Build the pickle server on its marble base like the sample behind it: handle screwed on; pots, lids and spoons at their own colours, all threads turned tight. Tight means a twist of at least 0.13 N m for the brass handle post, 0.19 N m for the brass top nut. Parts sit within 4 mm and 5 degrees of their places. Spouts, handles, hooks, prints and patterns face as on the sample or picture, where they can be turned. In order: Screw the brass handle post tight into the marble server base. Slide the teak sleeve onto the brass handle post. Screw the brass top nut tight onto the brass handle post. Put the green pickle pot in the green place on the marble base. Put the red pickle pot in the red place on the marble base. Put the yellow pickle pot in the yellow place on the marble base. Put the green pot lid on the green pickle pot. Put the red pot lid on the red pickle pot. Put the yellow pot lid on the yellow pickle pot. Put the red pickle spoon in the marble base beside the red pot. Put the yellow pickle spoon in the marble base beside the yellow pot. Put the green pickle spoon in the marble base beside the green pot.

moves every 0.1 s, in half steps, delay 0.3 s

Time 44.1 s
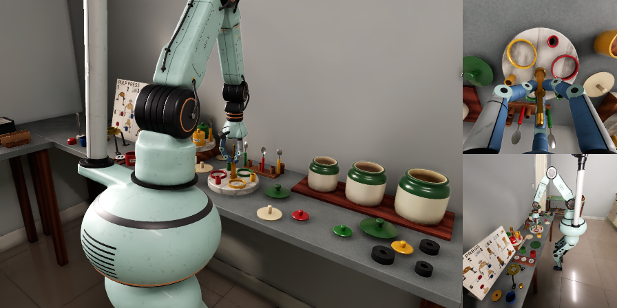C521 R506617537500600500471500596011t500487646i512506646m488508646e490478498

R501498501500616500500
R501500501500616500500
R501498501500618500500i477491485m520484485
R503498500499618499500
R503498500499616499500
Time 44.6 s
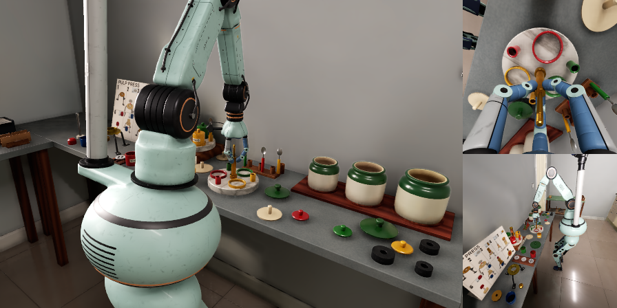C521 R506617537500600500564500577011t500487646i512506646m488508646e490478498

R500498500501618499500
R500498500501618499500
R500498500500618500500t500518490i475494485m517482486
R501498501500618500500i473495485m515480486
R500500500500454500500i472498485m512477487
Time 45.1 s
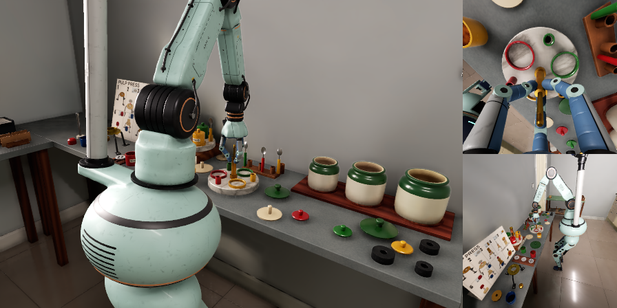C521 R506617537500600500597500477011t500487646i513505646m490509646e490478498

R500500500500404500500t501517490i470501484m510474486
hold
R497500497
hold
R497502497t501523486i466493477m521473478
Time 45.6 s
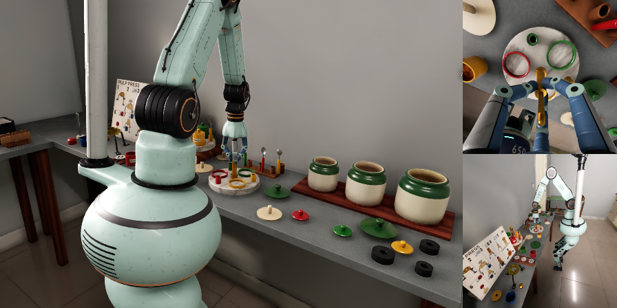C521 R506617537500600500587500451011t500488646i514504646m491511646e490478498

R497504497500504500500t501524484i464492475m523472476
R497508497t501525484i464492474m523471475
R497510497500504500500t501525484
R497508497499514501500t501524484i464493475m522470475
R500500500500500500500t501524484
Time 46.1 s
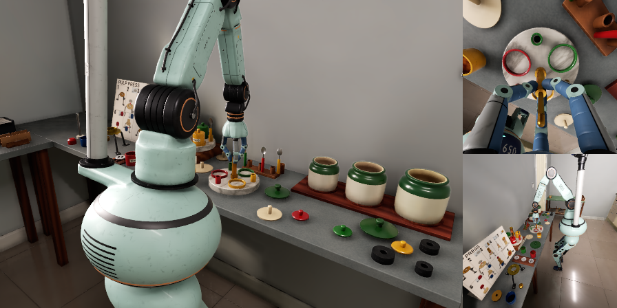C521 R506617537500600500589500454011t500488646i513505645m490510645e490478498

Rt501524484i464494475
R500502500500496500500t501525484
Rt501525484i464494475m522469475
Rt502525484
R500500500t501516492i476493486m517480486
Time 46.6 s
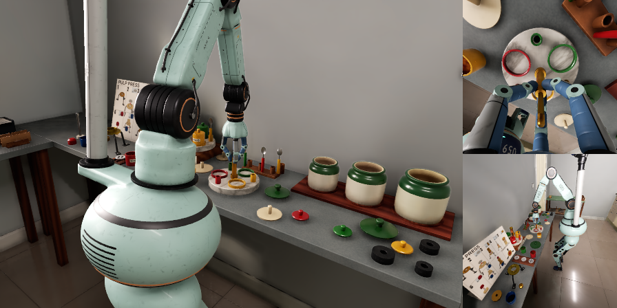C521 R506617537500600500589500454011t500488646i513505645m490510645e490478498

Rt500503499i496499499m503496499
R500498500t500498500i501501500m499501500
Rt500497500i503502500m497502500
R500490500t500492499i506505499m493503499
R500472500t500487500i510509500m488503500
R499448499t500490501i507507501
R499420499m494501501
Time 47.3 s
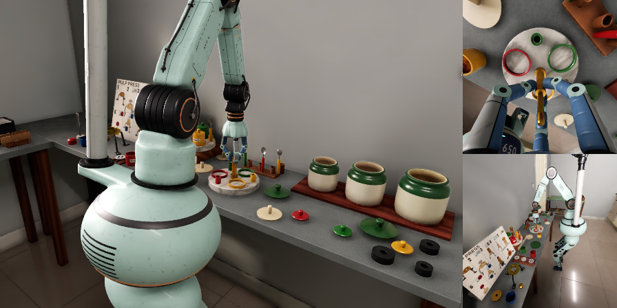C521 R506617537500600500589500454017t500484646i516506646m487512646e490478497

R501404501t500499500
R509406503m499499500
R527422503499496501500m500499500
R560452507497484500500
R588486511497468500500
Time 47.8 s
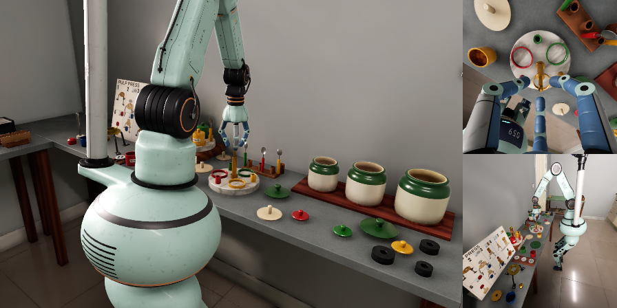C521 R506600537500600501589500454038t500473647i523513646m477514646e485469487

R611516522494450500500
R614532536494438500500
R611538557494432497500
R597538572494432497500
R576536580496438496500
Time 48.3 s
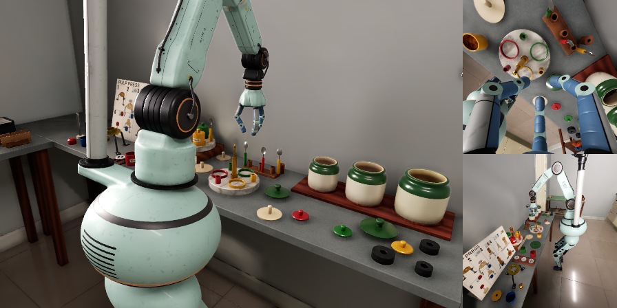C521 R525590540500600498597500476038t500473646i523513646m477513646e490470485

R559534577498446496500
R543534565498456496500
R533534547500470497500
R518530525501486499500
R507524510
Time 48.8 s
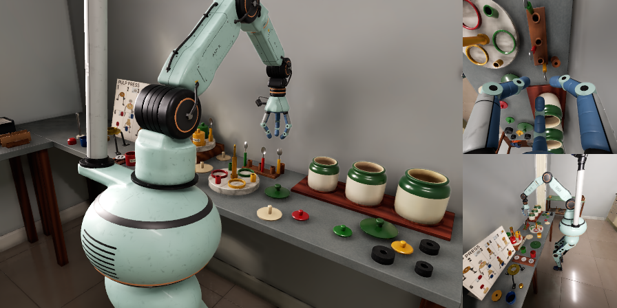C521 R549599558503600494594499533038t500473646i523513646m477513646e505489502

R501514501
R500506500
hold
hold
R504518504
